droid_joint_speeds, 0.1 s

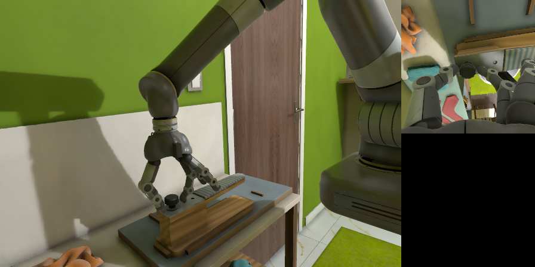R joints -76 31 -35 104 5 62 112, 417 397 159, 0 0 -100, -13 -99 0, 43, tips 0 -34 176, 30 117 163, 0 32 178, -30 117 163. Torso joints 718. Camera -69 685 426, 76 -62 -18, -64 -77 -6

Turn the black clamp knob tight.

[0.43, -0.12, 0.54, 0.01, -0.27, -0.12, -1.80, 0.72, 0.000, 0.000, 0.000, 0.000, 0.011, -0.004, 0.000, 0.000, 0.000, 0.000, 0.000, 0.000, 0.000]
